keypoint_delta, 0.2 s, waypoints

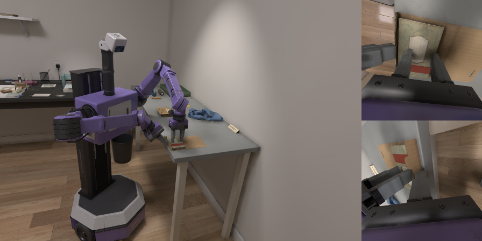R -36 550 991, 65 72 25, -67 69 -26, 0. L 27 542 1015, 0 100 0, 93 0 36, 40. Base. Camera 569, 3 39 92, 100 -9 0

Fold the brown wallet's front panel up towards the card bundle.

R499491499500499499500499499 L500505500500501500499501500 B500500500
